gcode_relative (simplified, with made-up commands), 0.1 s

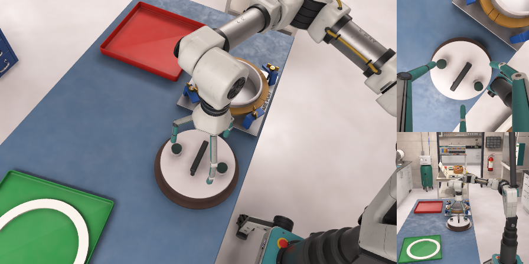R 495 -11 105, 0 0 -100, -100 -9 0, 154, tips 0 -83 200, 72 42 200, -73 42 200. Base. Camera 421 351 794, 14 -51 -85, -90 -42 10

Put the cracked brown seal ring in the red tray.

G91 G1 X1.9 Y-16.8 Z-0.1 A0.0 B0.0 C6.4 S134.2
M100 (thumb) 0.0 4.0 0.0
M100 (index) -3.4 -2.0 0.0
M100 (middle) 3.1 -1.8 0.0
